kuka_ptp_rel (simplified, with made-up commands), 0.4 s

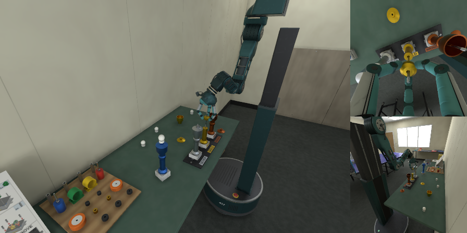R joints -85 16 105 -27 -90 -143, 166 414 227, 0 0 -100, -76 -65 0, 32, tips 0 -24 152, 20 12 151, -21 12 151. Torso joints 839. Base. Camera -158 1252 697, 48 -74 -47, -83 -55 1

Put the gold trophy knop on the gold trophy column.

PTP_REL {A1 -0.03, A2 -2.40, A3 -7.44, A4 -0.45, A5 8.75, A6 4.55}
GRIP(16.8)
SET_thumb({thumb_x 0.0, thumb_y 4.5, thumb_z -2.1})
SET_index({index_x -4.9, index_y -2.5, index_z -2.9})
SET_middle({middle_x 5.5, middle_y -2.5, middle_z -3.0})
